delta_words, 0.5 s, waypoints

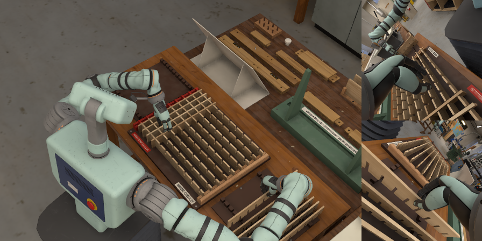R 309 1493 844, 0 100 0, -60 0 80, 2, tips 13 32 104, 18 46 105, 3 46 105. L -75 1433 1103, 0 100 0, -60 0 80, 20, tips 12 -23 105, 18 -56 105, 4 -55 106. Base. Camera 1585, 0 78 62, 100 0 0

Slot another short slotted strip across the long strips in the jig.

R right 1 up 22 tipaway 0 close 1t501511496i499493498m501497498 L right 0 tipaway 0 open 1t500500500i500500500m500500500 B500500500
